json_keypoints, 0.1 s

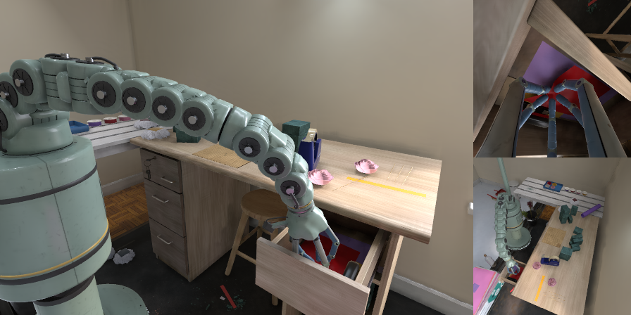R 409 -615 28, 32 -18 -93, 88 -31 36, 17, tips 0 -16 191, 16 -5 191, 9 12 191, -8 11 191, -14 -5 191. Camera -151 -786 523, 74 58 -34, 62 -78 0
{"arm": {"points": [371.2, -593.9, 139.5, 393.0, -609.5, 21.1, 425.6, -621.0, 34.4], "thumb": [0.0, -15.9, 190.8], "index": [15.6, -5.1, 190.8], "middle": [8.5, 11.8, 190.6], "ring": [-8.1, 11.2, 190.9], "little": [-14.2, -4.6, 190.5]}}

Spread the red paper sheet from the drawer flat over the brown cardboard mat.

{"arm": {"points": [372.7, -593.8, 140.7, 393.2, -609.0, 22.3, 423.0, -619.4, 33.5], "thumb": [0.0, -13.1, 191.2], "index": [12.6, -4.2, 191.4], "middle": [7.1, 9.8, 191.0], "ring": [-6.0, 8.4, 191.3], "little": [-11.2, -3.6, 191.0]}}
